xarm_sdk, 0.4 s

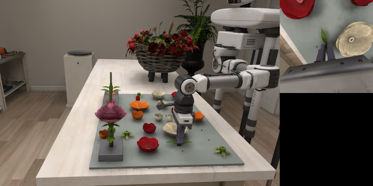R 678 356 940, 0 0 -100, -23 -97 0, 8. Base. Camera 1053 999 1381, -29 -90 -33, -96 29 4
arm.set_servo_cartesian([678.0, 355.9, 940.0, -179.9, 0.0, -13.4])
arm.set_gripper_position(63)
base.move(0.0, 0.0, 0.0)

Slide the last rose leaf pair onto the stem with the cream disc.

arm.set_servo_cartesian([678.1, 355.9, 940.0, -180.0, 0.1, -13.4])
arm.set_gripper_position(118)
